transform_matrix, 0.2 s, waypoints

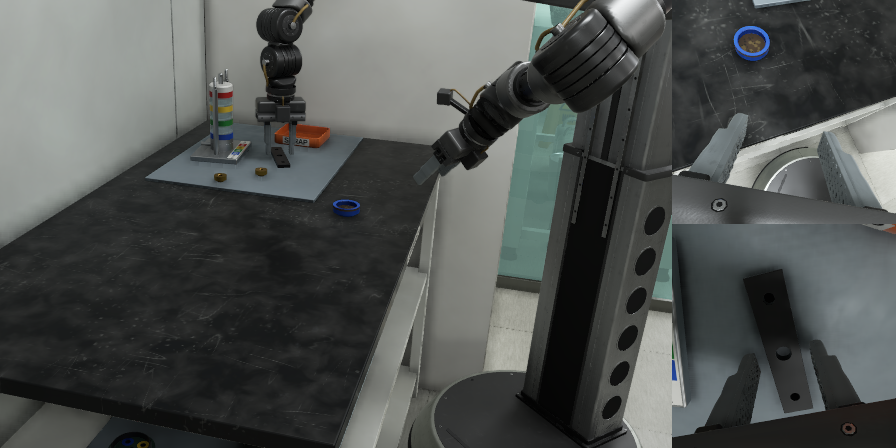R 377 -568 812, 0 0 -100, -95 31 0, 44. L 298 -92 895, 16 -63 -76, -97 -26 0, 62. Base. Camera 1145 935 1348, -49 -78 -39, -86 51 4
right matrix: -0.310 -0.951 0.003 0.377 -0.951 0.310 0.001 -0.568 -0.002 -0.003 -1.000 0.812; gripper: 0.044
left matrix: 0.200 -0.966 0.165 0.298 -0.736 -0.259 -0.625 -0.092 0.647 0.004 -0.763 0.895; gripper: 0.062
base: 0.000 0.000 0.000

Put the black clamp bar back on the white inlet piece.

right matrix: -0.310 -0.951 0.005 0.377 -0.951 0.310 -0.002 -0.568 0.000 -0.006 -1.000 0.803
left matrix: 0.199 -0.966 0.165 0.298 -0.736 -0.259 -0.626 -0.092 0.648 0.003 -0.762 0.895
